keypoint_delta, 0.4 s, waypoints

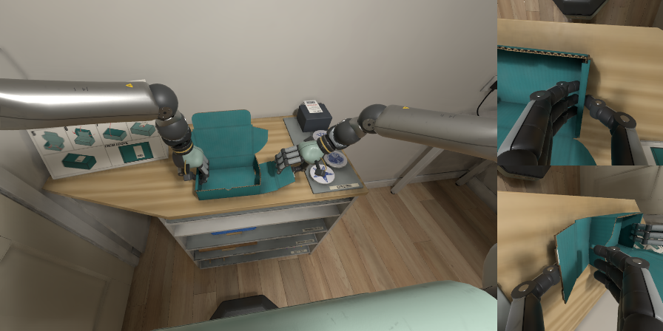R 126 544 443, -70 71 -1, -71 -69 -14, 43, tips 0 -31 145, 23 29 146, 0 29 146, -23 29 146. L -176 550 412, 8 100 5, -99 8 -12, 3, tips 0 13 144, 23 -7 146, 0 -8 146, -23 -8 146. Base. Head -8 50. Camera 609, 0 77 64, 100 0 0

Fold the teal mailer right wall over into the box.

R457453496497497499503504500t500501500i500500500m500500500r500500500 L500508500503501500494502499t500476487i500514494m500513494r500513494 B500500500 E500500
